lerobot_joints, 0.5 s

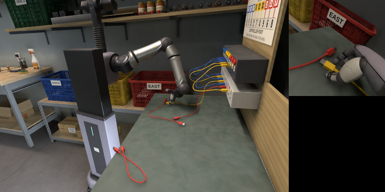R joints 126 46 -58 105 69 -78 -145, 215 -398 15, -8 41 -91, 92 38 9, 16, tips 13 19 104, 13 59 105, 5 37 63, -9 34 55. Torso joints 743. Base. Camera -776 -795 521, 79 48 -39, 49 -87 -7
{"j1.pos": 126.2, "j2.pos": 45.5, "j3.pos": -58.3, "j4.pos": 104.7, "j5.pos": 68.7, "j6.pos": -78.0, "j7.pos": -145.4, "grip.pos": 20, "thumb_x.pos": 12.9, "thumb_y.pos": 19.3, "thumb_z.pos": 104.0, "index_x.pos": 12.7, "index_y.pos": 59.4, "index_z.pos": 105.3, "middle_x.pos": 5.5, "middle_y.pos": 37.0, "middle_z.pos": 62.7, "ring_x.pos": -8.6, "ring_y.pos": 34.1, "ring_z.pos": 55.0, "t1.pos": 742.6, "forward.pos": 0.0, "left.pos": 0.0, "turn_left.pos": 0.0}

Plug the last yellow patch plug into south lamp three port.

{"j1.pos": 125.9, "j2.pos": 46.1, "j3.pos": -57.6, "j4.pos": 104.5, "j5.pos": 68.8, "j6.pos": -77.4, "j7.pos": -145.6, "grip.pos": 3, "thumb_x.pos": 13.1, "thumb_y.pos": 27.9, "thumb_z.pos": 104.3, "index_x.pos": 13.2, "index_y.pos": 50.6, "index_z.pos": 104.8, "middle_x.pos": 5.5, "middle_y.pos": 37.0, "middle_z.pos": 62.8, "ring_x.pos": -8.6, "ring_y.pos": 34.3, "ring_z.pos": 54.5, "t1.pos": 742.4, "forward.pos": 0.0, "left.pos": 0.0, "turn_left.pos": 0.0}
